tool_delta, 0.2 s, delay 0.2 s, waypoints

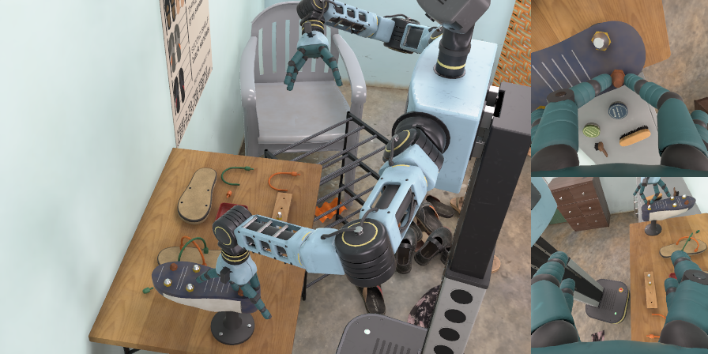R 127 923 1419, -1 51 -86, -97 19 13, 112, tips 19 -66 131, 19 66 131, -19 66 131, -19 -66 131. L -60 1158 905, 0 100 0, 84 0 -54, 12, tips 19 12 132, 19 -16 131, -19 -91 115, -19 92 115. Base. Camera 1341, 0 66 75, 100 0 0

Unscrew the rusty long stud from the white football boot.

R500501500 L500499501500500499488t500483493i500505500m500500500r500500500 B500500500
